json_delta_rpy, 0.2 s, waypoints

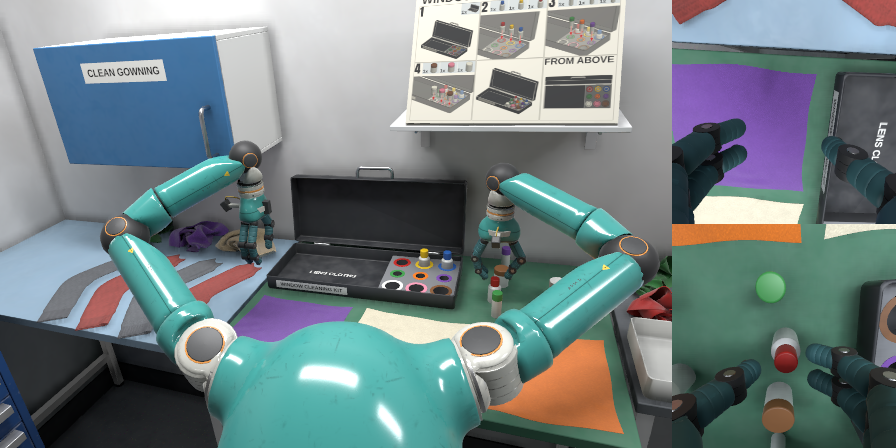R 505 -319 83, 0 0 -100, 22 98 0, 35, tips 0 -27 145, 12 25 146, -12 26 146. L 472 237 168, 0 0 -100, 98 -22 0, 59, tips 0 39 145, 12 -38 147, -12 -37 146. Base. Camera -530 -111 698, 90 14 -42, 12 -99 -8

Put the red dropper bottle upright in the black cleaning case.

{"right": {"position": {"x": 0.3, "y": -0.5, "z": -11.2}, "grip": 0.23, "thumb": {"thumb_x": 0.0, "thumb_y": 2.4, "thumb_z": -0.5}, "index": {"index_x": 0.0, "index_y": -2.1, "index_z": -0.6}, "middle": {"middle_x": 0.0, "middle_y": -1.9, "middle_z": -0.5}}, "left": {"thumb": {"thumb_x": 0.0, "thumb_y": 0.3, "thumb_z": 0.0}, "index": {"index_x": 0.0, "index_y": 0.4, "index_z": 0.1}, "middle": {"middle_x": 0.0, "middle_y": 0.2, "middle_z": 0.1}}}
